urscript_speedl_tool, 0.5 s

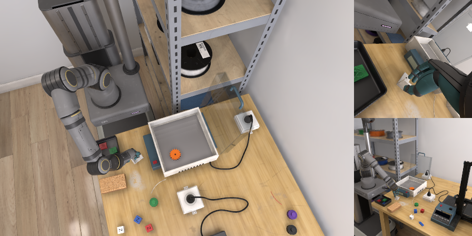R -213 1032 274, -1 100 1, 80 0 60, 18, tips 13 24 105, 18 54 105, 3 55 105. Camera 1821, -1 91 41, 100 1 0

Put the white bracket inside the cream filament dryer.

speedl(in_tool([-0.001, -0.001, 0.011, 0.00, 0.00, 0.00]), a=5)
rq_move(252)
set_thumb([0.000, 0.016, 0.000])
set_index([0.000, -0.013, 0.000])
set_middle([0.000, -0.015, 0.000])
